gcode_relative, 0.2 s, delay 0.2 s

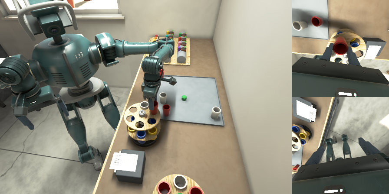R 398 -124 333, 0 0 -100, 0 -100 0, 110. L 432 284 226, -1 0 -100, 70 -71 0, 43. Base. Camera 905 37 777, -66 30 -69, 46 88 -6

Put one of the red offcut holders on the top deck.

T2 G91 G1 X0.0 Y0.0 Z-14.4 A0.0 B0.0 C0.0 S32.7
